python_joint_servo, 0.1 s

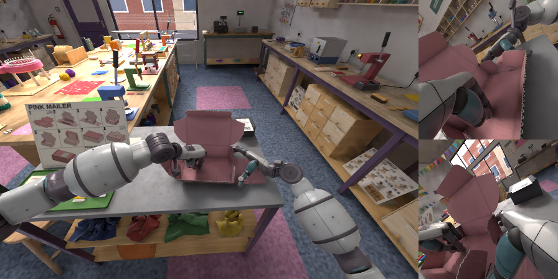R joints 29 32 -14 105 82 -49 23, 646 -100 25, -11 90 -42, 99 11 -1, 119, tips 21 -45 130, 30 160 130, 6 160 131. L joints 71 47 -67 115 51 -50 11, 653 54 23, 14 -5 -99, -60 79 -12, 0, tips 18 -53 151, 25 -64 155, 9 -55 79. Torso joints 483. Base. Head 0 42. Camera 192 0 605, 75 0 -67, 0 -100 0
right.servo_j([0.509, 0.550, -0.242, 1.838, 1.430, -0.848, 0.410])
right.gripper.move(0.119)
right.move_thumb(0.021, -0.045, 0.130)
right.move_index(0.030, 0.160, 0.130)
right.move_middle(0.006, 0.160, 0.131)
left.servo_j([1.246, 0.824, -1.164, 1.999, 0.881, -0.877, 0.188])
left.gripper.move(0.000)
left.move_thumb(0.018, -0.053, 0.151)
left.move_index(0.025, -0.064, 0.155)
left.move_middle(0.009, -0.055, 0.079)
torso.move(0.483)
base.move(0.000, 0.000, 0.000)
head.move(0.000, 0.733)

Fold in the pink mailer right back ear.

right.servo_j([0.470, 0.535, -0.239, 1.894, 1.310, -0.788, 0.519])
right.move_index(0.030, 0.159, 0.131)
right.move_middle(0.006, 0.160, 0.132)
left.servo_j([1.228, 0.814, -1.174, 1.964, 0.873, -0.843, 0.171])
left.move_thumb(0.026, -0.082, 0.138)
left.move_index(0.032, -0.031, 0.138)
left.move_middle(0.009, -0.056, 0.079)
torso.move(0.482)
